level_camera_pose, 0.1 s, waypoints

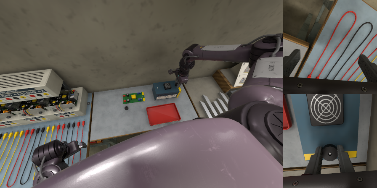R 273 630 480, 0 100 0, -18 0 98, 27. L -356 614 24, -18 98 3, -83 -13 -55, 110. Base. Camera 746, 0 85 53, 100 0 0
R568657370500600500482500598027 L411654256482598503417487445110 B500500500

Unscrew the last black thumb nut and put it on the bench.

R568658370500600500483500599040 L411654256482598504417487445110 B499500500
